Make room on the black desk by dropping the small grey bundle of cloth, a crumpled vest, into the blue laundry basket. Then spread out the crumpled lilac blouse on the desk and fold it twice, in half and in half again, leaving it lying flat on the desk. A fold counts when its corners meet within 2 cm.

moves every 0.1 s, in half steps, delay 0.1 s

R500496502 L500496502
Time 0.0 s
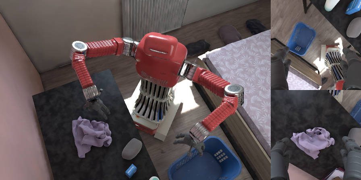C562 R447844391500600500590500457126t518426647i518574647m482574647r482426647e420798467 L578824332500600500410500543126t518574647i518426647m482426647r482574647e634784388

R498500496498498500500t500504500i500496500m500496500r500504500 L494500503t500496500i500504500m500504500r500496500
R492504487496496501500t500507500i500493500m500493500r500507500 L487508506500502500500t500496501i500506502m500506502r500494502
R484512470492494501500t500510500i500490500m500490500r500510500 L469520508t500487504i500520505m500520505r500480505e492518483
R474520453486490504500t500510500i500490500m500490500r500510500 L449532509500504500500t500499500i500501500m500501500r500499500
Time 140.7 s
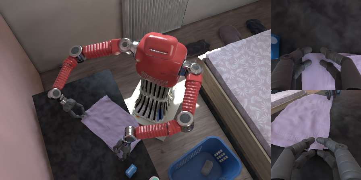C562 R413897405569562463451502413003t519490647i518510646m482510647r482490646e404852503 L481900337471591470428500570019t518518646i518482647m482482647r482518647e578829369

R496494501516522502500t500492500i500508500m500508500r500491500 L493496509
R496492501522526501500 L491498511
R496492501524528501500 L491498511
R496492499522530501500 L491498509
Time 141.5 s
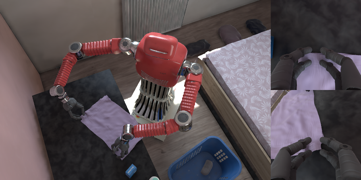C562 R412896404555574460425522438019t519482647i518518646m482518647r482482646e403847506 L478901340471591470428500570019t518518646i518482647m482482647r482517647e575830369

R503498496 L490498513
R503496496500500502500 L490498513r500502500
R505496495 L489498511
R505498495500500500500 L489498511
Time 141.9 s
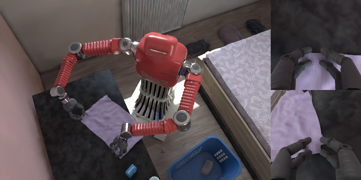C562 R412896403554574460424523439019t519482647i518518646m482518647r482482646e403847505 L475901343471591470428500570019t518518646i518482647m482482647r482518646e572830370

R505498495 L491498509
L495498507
R502496500 L497498504
Lr500502501
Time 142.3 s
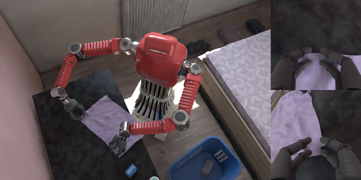C562 R413896402554574460424523439019t519482647i518518646m482518647r482482646e403847504 L474901344471591470428500570019t518518646i518482647m482482647r482518646e571830371

hold
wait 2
R513494488
R523492477e499494480
R525494475e501498478
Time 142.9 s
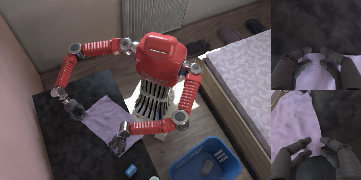C562 R415896400554574460424523439019t519482647i518518646m482518647r482482646e403847502 L474901344471591470428500570019t518518646i518482647m482482647r482518647e571830371

R519500477e502502482 L502498500
R513510488e502508488 L506498497
R504514498e501508496 L511498491
R500512502 L515498488
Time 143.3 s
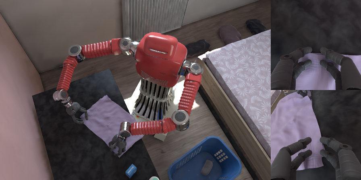C562 R418897396554574461424523439019t519482647i518518646m482518647r482482646e404848500 L474901344471591470428500570019t518518646i518482647m482482646r482519647e571830370

R500510502 L517498488r500500501
R500504500 L515498488r500499500
L513500488
Rm500501500 L513500488
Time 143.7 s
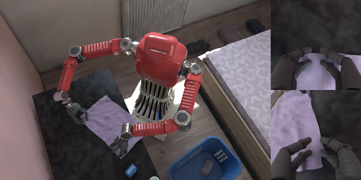C562 R418899396554574460424523439019t519482647i518518646m482517646r482482646e404849500 L477900341471591470428500570019t518518646i518482647m482482646r482519647e574830370

L515498488
Rm500502500 L513498488
L513498488
Rm500502501 L513498488
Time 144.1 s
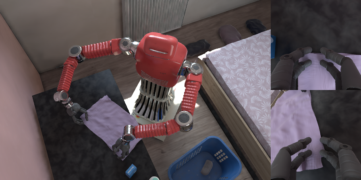C562 R418899396554574460424523439019t519482647i518518646m482517646r482482646e404849500 L480901338471591470428500570019t518518646i518482647m482482646r482519647e577830369

L513498488r500499500
Rm500502501 L513498488
Rm500503501 L513500488
hold
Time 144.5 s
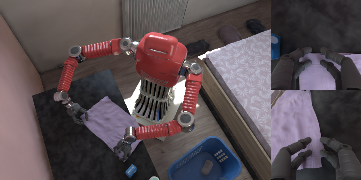C562 R418899396554574460424523439019t519482647i518518646m482517646r482482646e404849500 L482901336471591470428500570019t518518646i518482647m482482646r482519647e579830368

hold
Lr500497499
hold
L502498500
Rm500503501 L502494500r500497499
L502490500m500499501
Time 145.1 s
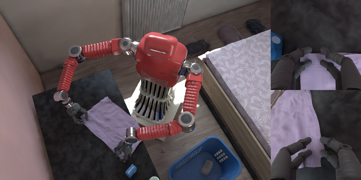C562 R418899396554574460424523439019t519482647i518518646m482517646r482482646e404849500 L483901335471591470428500570019t518518646i518482647m482482646r482518646e580830368

R500492502 L499486504
R499486504 L493486507r500501500
R497480506503498506500m500503501 L489488511r500501501
R495476511507496511500m500499500 L488492514
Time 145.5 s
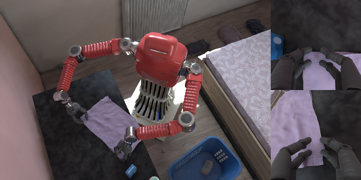C562 R417897397553576461424522439019t519482647i518518646m482520647r482482646e404848500 L482899336471591470428500570019t518518646i518482647m482481647r482517646e579829368

R494484515512494519500m500498499 L488496514m500501499
R494494517516492526500 L488498514
R496498517518492532500 L489498511
R496498519520490532500 L491496511
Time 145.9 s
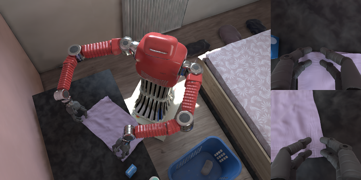C562 R415896401540588473424515437019t519482647i518518646m482518646r482482646e403844498 L479898339471591470428500570019t518518646i518482647m482482646r482518647e576829369

R494500519520490532500 L491496511
R494500517518492532500 L489496511
R496500519518490532500 L489496511
R496500519520490532500e503482475 L489496511
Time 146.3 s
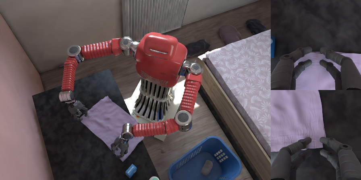C562 R414897404521597487425508434019t519482647i518518646m482518646r482482646e403842495 L477898341471591470428500570019t518518646i518482647m482482646r482518647e575829369

R494500519520492530500 L489498511
R494500517518492530500 L489498511
R498506512513492523500 L493498511
R499510508508494515500 L495498507
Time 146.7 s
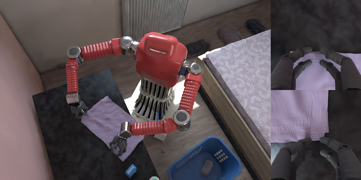C562 R412898409498600503430501429019t519482647i518518646m482518646r482482646e404839489 L475898343471591470428500570019t518518646i518482647m482482646r482518647e572829370

R501518506505498507500 L497500504
R501520504 L499502504
R500516502
R500510502 L500498502
